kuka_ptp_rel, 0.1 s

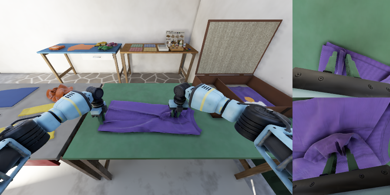R joints 94 25 -85 63 81 -84 -142, 590 -198 845, -7 1 -100, 0 -100 -1, 26. L joints 83 31 -67 60 72 -98 -64, 555 294 829, -25 -1 -97, 97 1 -25, 24. Torso joints 455. Base. Head 0 41. Camera 168 0 1379, 75 0 -66, 0 -100 0

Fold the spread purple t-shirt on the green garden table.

R: PTP_REL {A1 -0.10, A2 0.32, A3 -0.04, A4 0.73, A5 -0.82, A6 1.03, A7 0.46}
L: PTP_REL {A1 -0.12, A2 0.30, A3 0.10, A4 0.66, A5 -0.28, A6 0.54, A7 0.26}
